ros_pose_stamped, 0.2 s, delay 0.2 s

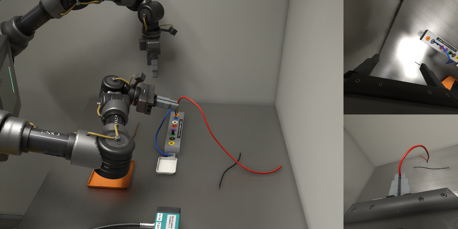R 647 -56 953, 95 -17 -27, -20 -98 -9, 5. L 615 208 978, 0 0 -100, 0 -100 0, 110. Base. Camera 405 -1258 1598, 17 86 -48, 98 -19 0
right_pose: {position: {x: 0.6475, y: -0.0556, z: 0.9534}, orientation: {x: 0.789, y: -0.105, z: 0.605, w: 0.024}}
right_gripper: {position: 0.0046}
left_pose: {position: {x: 0.6147, y: 0.2080, z: 0.9778}, orientation: {x: -1.000, y: 0.000, z: 0.000, w: 0.000}}
left_gripper: {position: 0.1100}
base: {forward: 0.0000, left: 0.0000, turn_left: 0.000}

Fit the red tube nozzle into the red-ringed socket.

right_pose: {position: {x: 0.6032, y: 0.0096, z: 0.9215}, orientation: {x: 0.787, y: 0.016, z: 0.616, w: -0.022}}
right_gripper: {position: 0.0000}
left_pose: {position: {x: 0.6147, y: 0.2079, z: 0.9778}, orientation: {x: -1.000, y: 0.000, z: 0.000, w: 0.000}}
base: {forward: 0.0002, left: 0.0000, turn_left: 0.000}
